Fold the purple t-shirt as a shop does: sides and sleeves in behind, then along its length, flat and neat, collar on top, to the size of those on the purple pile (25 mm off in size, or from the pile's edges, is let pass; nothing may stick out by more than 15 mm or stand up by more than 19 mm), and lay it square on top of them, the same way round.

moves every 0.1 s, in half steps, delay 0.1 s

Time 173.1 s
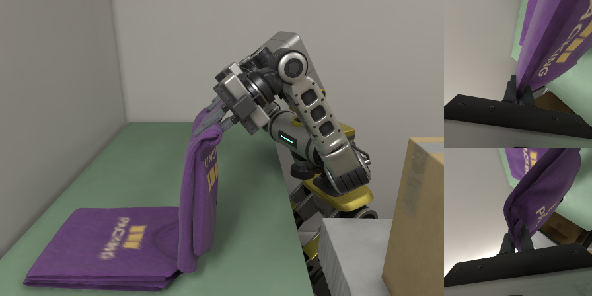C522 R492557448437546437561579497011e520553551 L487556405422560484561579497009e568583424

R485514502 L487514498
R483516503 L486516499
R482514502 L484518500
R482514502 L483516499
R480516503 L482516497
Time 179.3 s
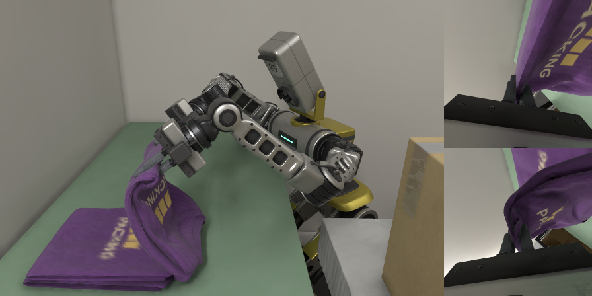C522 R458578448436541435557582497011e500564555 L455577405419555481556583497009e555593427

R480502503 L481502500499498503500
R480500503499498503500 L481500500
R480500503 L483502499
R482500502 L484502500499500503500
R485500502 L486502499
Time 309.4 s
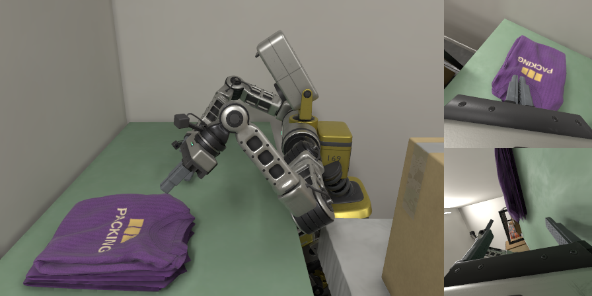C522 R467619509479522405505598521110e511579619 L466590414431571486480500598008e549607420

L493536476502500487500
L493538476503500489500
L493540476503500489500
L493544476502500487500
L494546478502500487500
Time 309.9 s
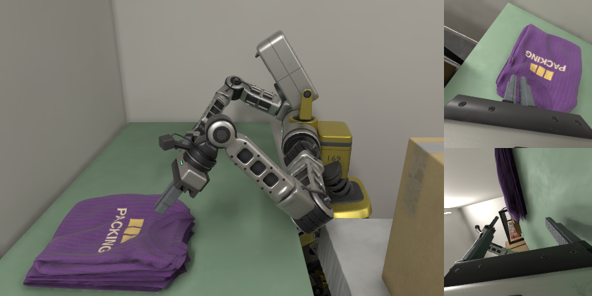C522 R467619509479522405505598521110e511579619 L464599408438578487480500598008e549607420

L496546479503500489500
L497546480503502489500
L498548482502504492500
L499548487500504493500
L499546491501504495500
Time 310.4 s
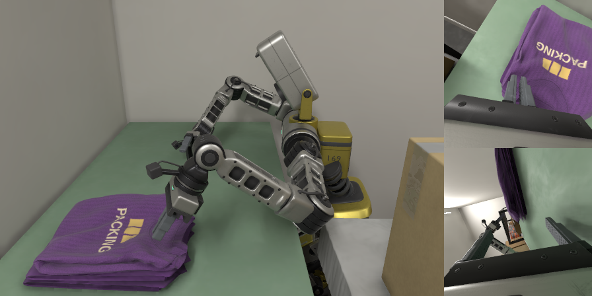C522 R467619509479522405505598521110e511579619 L462612403447584490482500598008e549607420

L500544496
L500542496501502497500
Re499500498 L501536497e509516499
L503522501500502500500
L507506503
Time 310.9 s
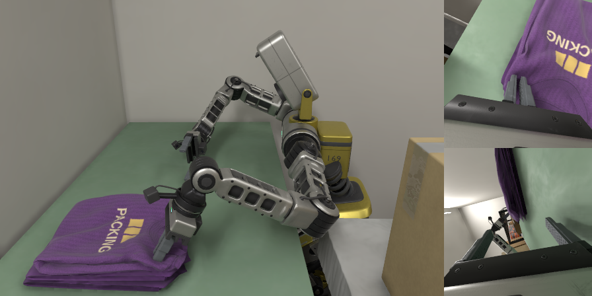C522 R467619509479522405505598521110e511579619 L462624401449586492484500599008e552611420

L510502505
L510502505
L509500504
L507500503
L504500502
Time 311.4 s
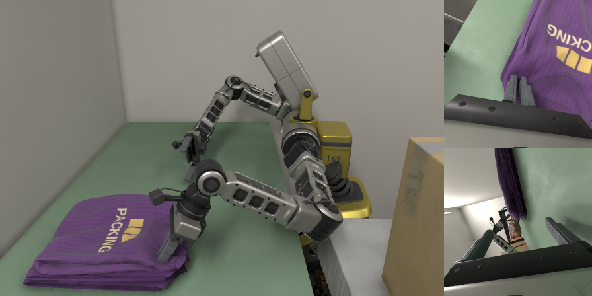C522 R467619509479522405505598521110e511579619 L464625402449586492485500599008e554612420

hold
hold
L500486500
L500474500
L497468499501500497500
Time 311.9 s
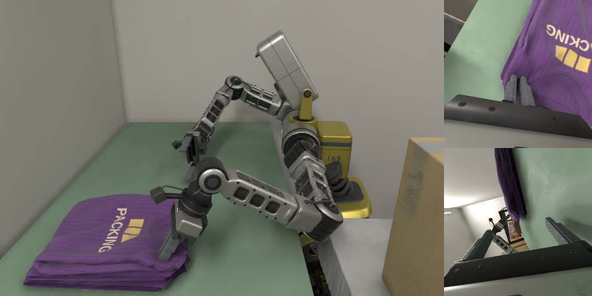C522 R467619509479522405505598521110e511579619 L465623402449586492485500599008e554612420

L495470499
L490474499500500496500
L484478496500500496500
L474484495500500493500
L466488490502500492500
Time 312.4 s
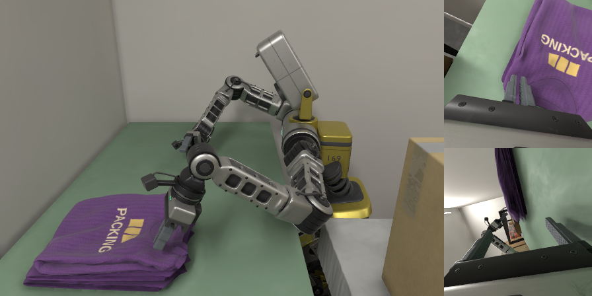C522 R467619509479522405505598521110e511579619 L461615402453588493485500599008e546606421

L463494490502500492500
L466500490501500490500
L470510493501500490500
L475520494501500490500
L485528495500500493500
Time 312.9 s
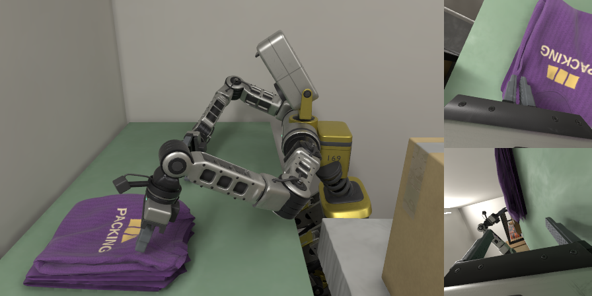C522 R467619509479522405505598521110e511579619 L453617399462592494485500599008e534599424

L495528499500500496500
L500528500501500497500
L500526500
L500518500
hold
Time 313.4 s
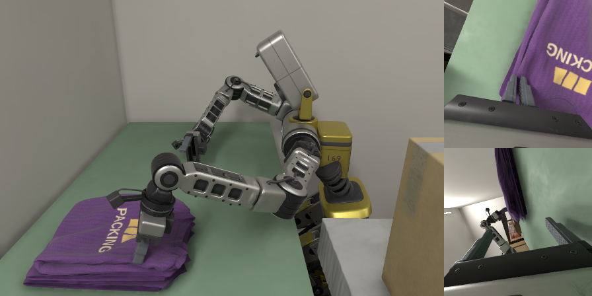C522 R467619509479522405505598521110e511579619 L452623399464593495485500599008e534600424

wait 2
L500502500
L500506500
L500510500
L500512500
L500512500
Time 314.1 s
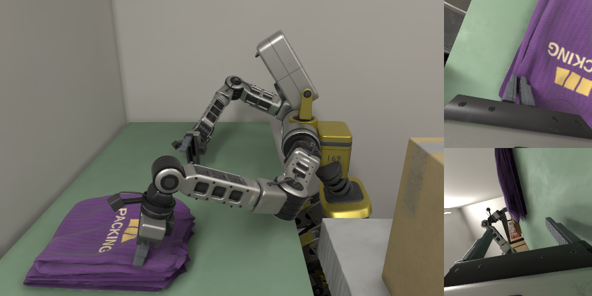C522 R467619509479522405505598521110e511579619 L452625399464593495485500599008e535601424

L500510500
L500510500
L500512500499500498500
L501514497
L499500498500500500500
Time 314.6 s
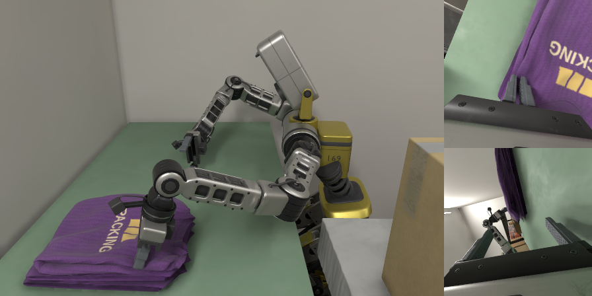C522 R467619509479521405505598521110e511579619 L452626399463593495485500599008e536601424

hold
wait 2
L500504500
hold
L502496499
L502476499498500501500
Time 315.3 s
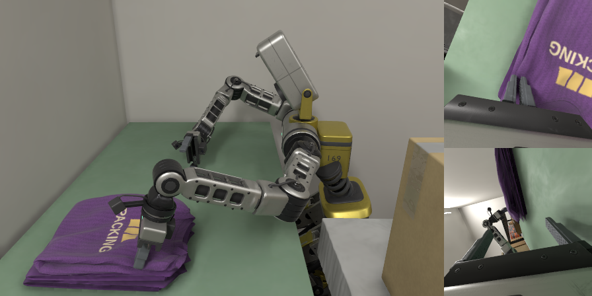C522 R467619509479522405505598521110e511579619 L452626399463593495485500599008e536601424

L503456501498500504500
L504446502500500507500
L507444503499500510500
L509446506497500511500
L510444513497500514503
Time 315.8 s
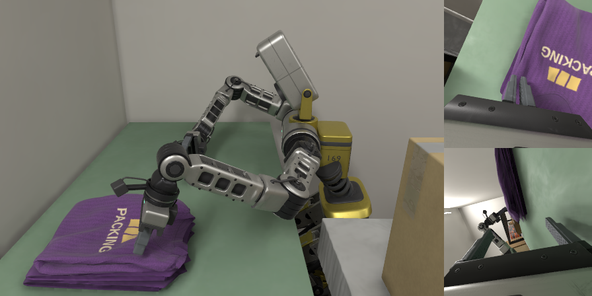C522 R467619509479522405505598521110e511579619 L453614400458590493485500599008e536599424

L515444521497500518503
L518444529496502521496
L520450537497502523500
L521458541499502522500
L521466541497502518500
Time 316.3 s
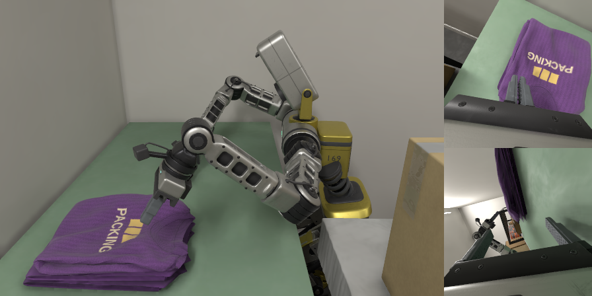C522 R467619509479522405505598521110e511579619 L457601406444582491486501599004e542602422

L519472542498504515500
L520480544499504514500
L521484546499504514500
L519490547500504512500
L514494538500504507500
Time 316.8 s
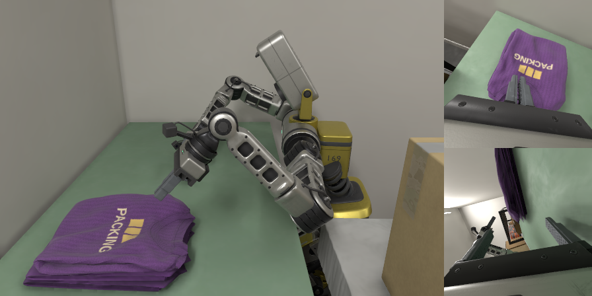C522 R467619509479522405505598521110e511579619 L463593418431572491488501599004e549607420

L507498519
hold
L500500500500500500500
hold
L498500508500502500500
L494504525500504500500
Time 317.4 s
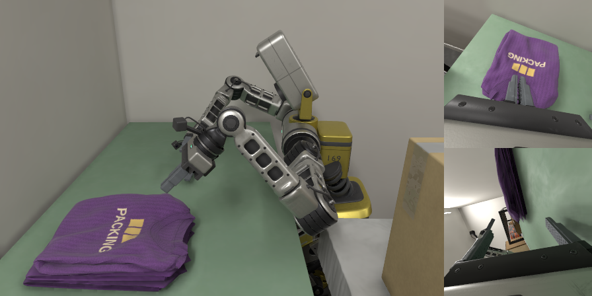C522 R467619509479522405505598521110e511579619 L465593423429570492490500599004e551608420

L491506543500508500500
L488506554500510500500
L488506557500512500500
L487506559500512500500
L489506558500510500500
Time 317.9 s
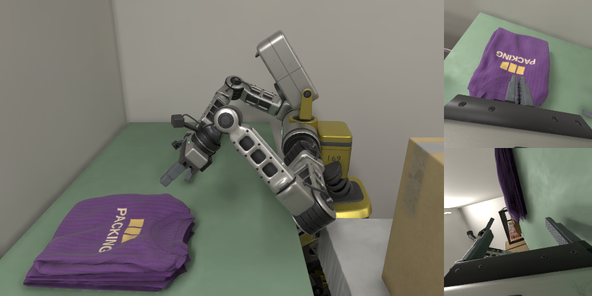C522 R467619509479522405505598521110e511579619 L462594436428570498498501600004e549607420

L490506553500510500500
L492504540502508499500
L496502521
L499500505500502500500
L500500500
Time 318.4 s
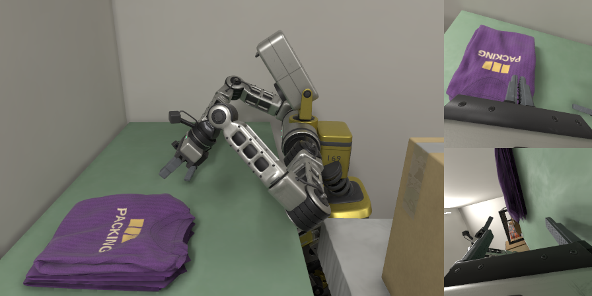C522 R467619509479522405505598521110e511579619 L460595446429570503504500600004e547605420

hold
L497502502
L486506508501500495500
L477512516500500488500
L474516518499500487500
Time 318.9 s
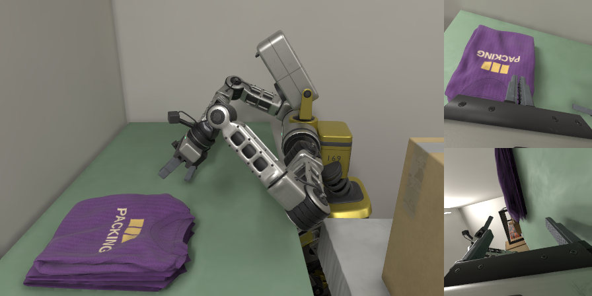C522 R467619509479522405505598521110e511579619 L459596447430571503505500600004e546605421

L474520518499500487500
L474522518500500484500
L475524520498500482504e466476514
L476526519498500482500e472476512
L477526516500500484500
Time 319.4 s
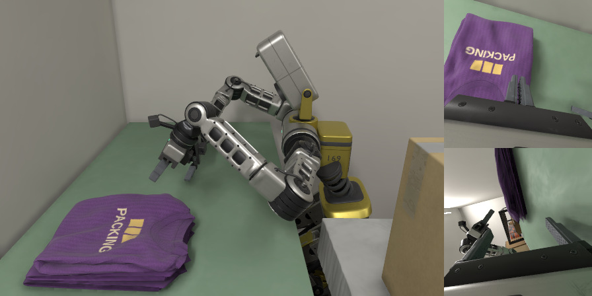C522 R467619509479522405505598521110e511579619 L452601452441581503505500600007e536599424

L480530517498500482500
L482534516499500479500
L483534515499500479500
L487536513499500479500
L490536511498500482500
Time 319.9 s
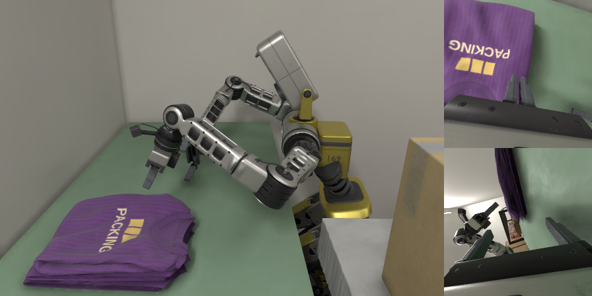C522 R467619509479522405505598521110e511579619 L446610457458591502505500600007e526594429

L494536506500500484500
L498536504500500488500
L500538500500500493500
L500536500500500496500
L500530500
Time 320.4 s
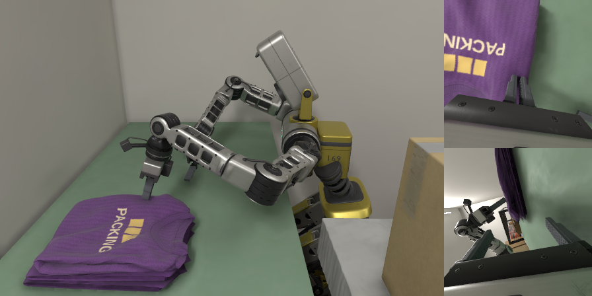C522 R467619509479522405505598521110e511579619 L445621458469595502505500600007e524595430

L500516500499500498500
hold
hold
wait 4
L500506500
L500510500
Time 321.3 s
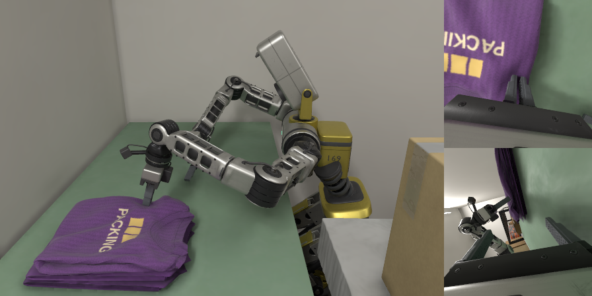C522 R467619509479522405505598521110e511579619 L445623458470595501505501600007e524596430

L500514500
L500514500
L500514500
L500516500
L499518498
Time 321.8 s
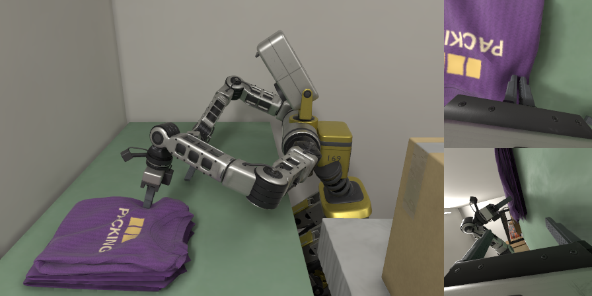C522 R467619509479522405505598521110e511579619 L445626458469595501505501600007e524597429

L499520498502500499497
L499500498
L500498500499500498508
L498504501
L500504500500500500500
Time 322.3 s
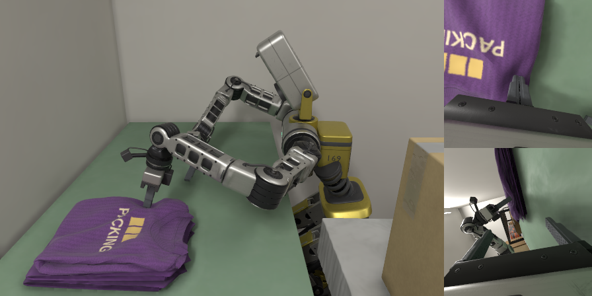C522 R467619509479522405505598521110e511579619 L445625458469595501505501600006e524597429

hold
hold
hold
L499488498502498499500
L497472499502496499500
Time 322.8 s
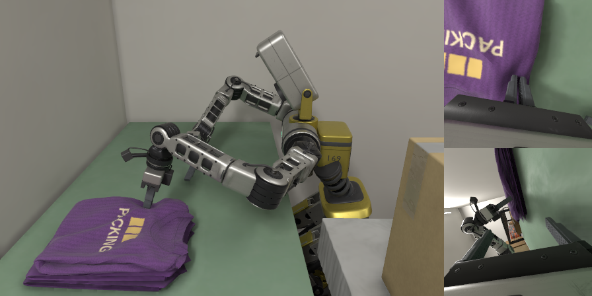C522 R467619509479522405505598521110e511579619 L445625458469595501505500600006e524597429

L496462500
L493460500501498502500
L484464500
L475468501
L463474501
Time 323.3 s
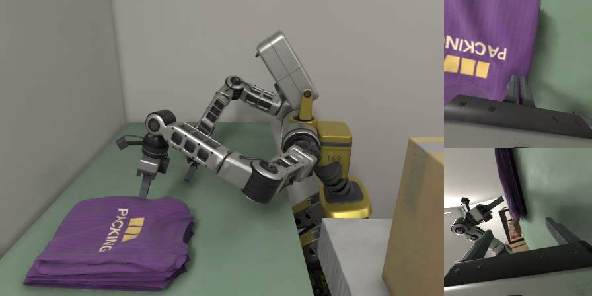C522 R467619509479522405505598521110e511579619 L442616458469595502503499600006e521594432

L456482501498498501500
L455494499
L460502499500498500500
L462510500500496500500
L468512501
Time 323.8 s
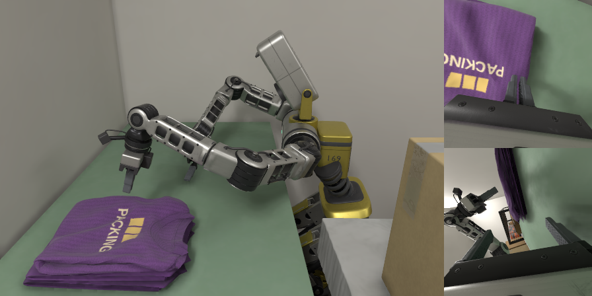C522 R467619509479522405505598521110e511579619 L432613458469595501501499600006e513590439

L481508500
L493502500
hold
L500500500
L500502500
L497512499
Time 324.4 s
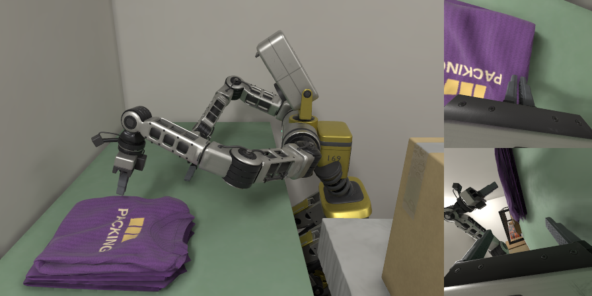C522 R467619509479522405505598521110e511579619 L428614458469595500500500600006e510589442

L496522500
L497528499
L500528500
L500528500
L498526501
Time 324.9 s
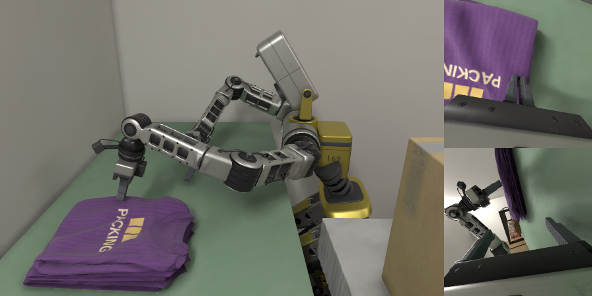C522 R467619509479522405505598521110e511579619 L427620458469595500500500600006e510592441

L500524500
L500520500
L500514500
L500510500
L500508500
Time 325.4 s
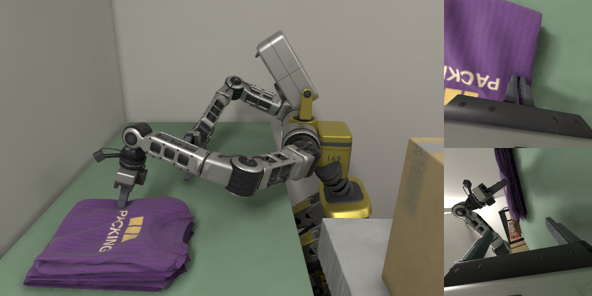C522 R467619509479522405505598521110e511579619 L427625458469595500500500600006e511594439

L500502500
L499484498
L497466499e495478510
L494458501
L488460500499498503500
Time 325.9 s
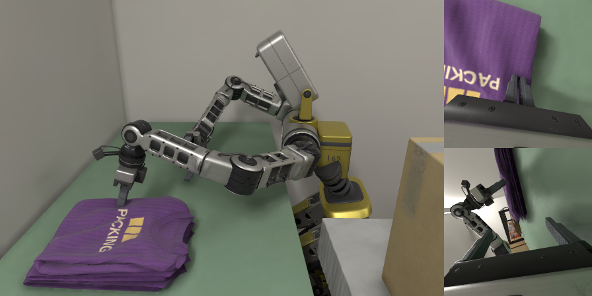C522 R467619509479522405505598521110e511579619 L427622458469595500500500600006e510592440

L475468501500496504500
L464474499500496507500
L457488498500496507500
L455504499500496507500
L462516500500496507500
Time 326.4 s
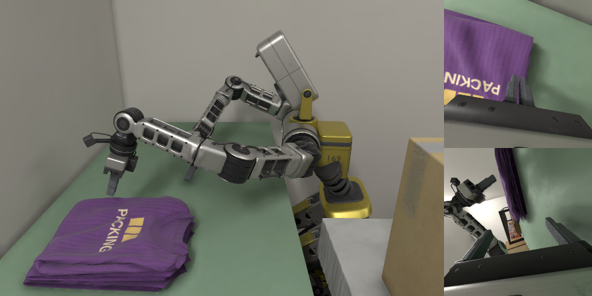C522 R467619509479522405505598521110e511579619 L419615458465593499497499600006e504588448

L474524500499496505500
L486536499
L494542501
L499536498501500502500
L502524499
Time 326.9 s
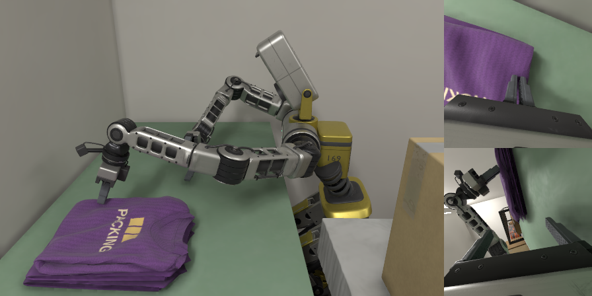C522 R467619509479522405505598521110e511579619 L413622458462592498495500600006e503591449

L500514500
L500510500
L500508500
L500502500
L500486500
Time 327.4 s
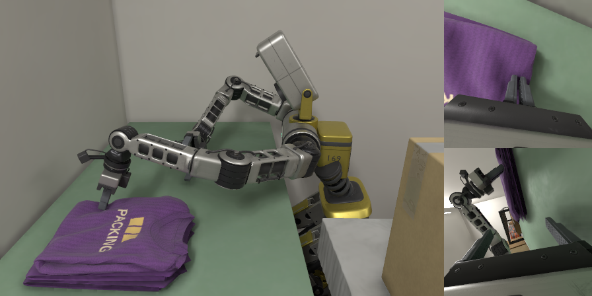C522 R467619509479522405505598521110e511579619 L414626458461592499495499600006e504593447

L500468500
L500458500
L500458500
L510462494
L520464487499502503500
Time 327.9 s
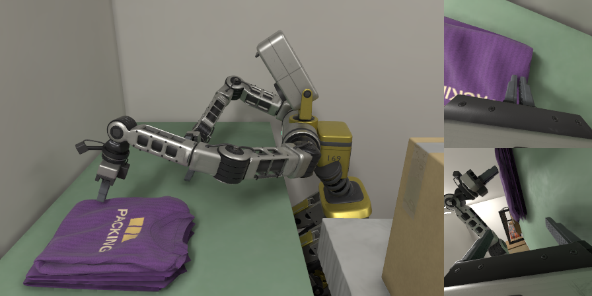C522 R467619509479522405505598521110e511579619 L414618458461592499495499600006e503590449

L532470483
L540474480499502503500
L540480480499504503500
L539482483
L538486486501504502500
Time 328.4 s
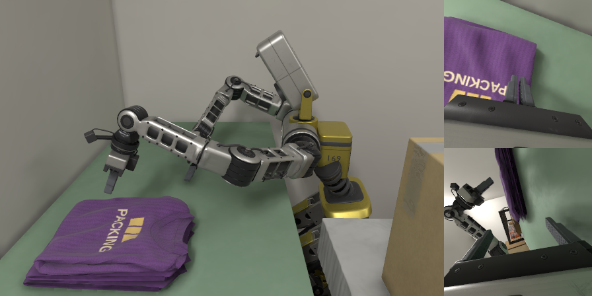C522 R467619509479522405505598521110e511579619 L423610453459591499498500600006e511589440

L538486486
L538490486501502502500
L536494490499502503500
L522498494
hold
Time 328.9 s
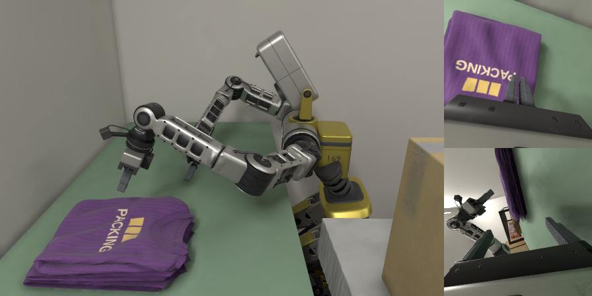C522 R467619509479522405505598521110e511579619 L433607449456590500500500600006e519591434

hold
L500500500
L504502500
L529514501501502495500
L552526501500504488500
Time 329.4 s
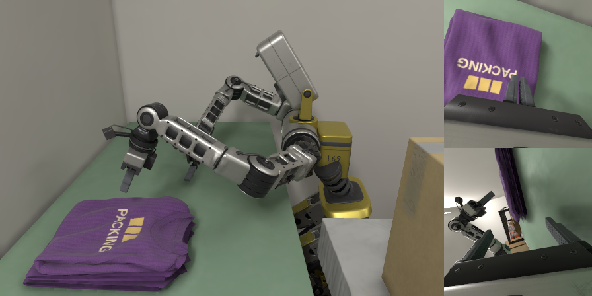C522 R467619509479522405505598521110e511579619 L434608450457590500500500600006e520592433

L555538502500502488500
L543548502499502491500
L525556499
L509556499
L503544501502500499500
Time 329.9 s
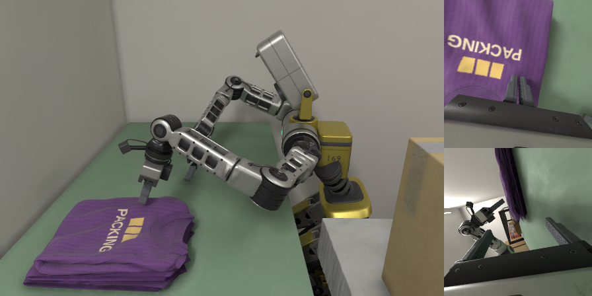C522 R467619509479522405505598521110e511579619 L445620450464593501502500600006e528598427

L500526500
L500514500
L500512500
hold
L500502500
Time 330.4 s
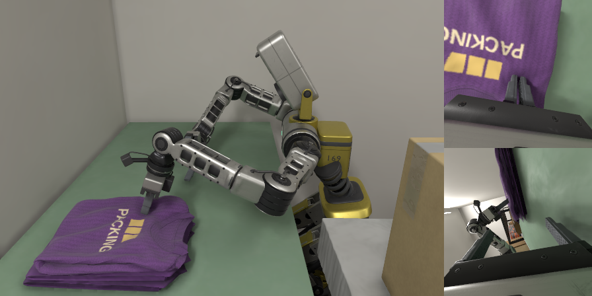C522 R467619509479522405505598521110e511579619 L445625450464593501502499600006e529599427

L502486499
L503466501e498484504
L507460503
L510462505
L522470510499502503500
